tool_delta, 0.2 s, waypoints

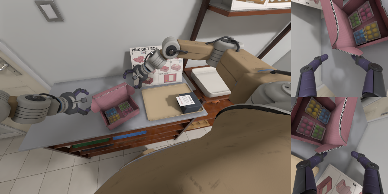R -100 415 442, -66 74 15, -60 -63 49, 63, tips 0 -41 146, 0 39 147. L -302 415 302, 10 74 66, 24 63 -74, 62, tips 0 41 146, 0 -38 147. Base. Head -32 52. Camera 600, 0 79 62, 100 0 0

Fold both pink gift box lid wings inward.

R512499509513515500491t500505500i500494500 L512500509488514498491t500495499i500506499 E500500
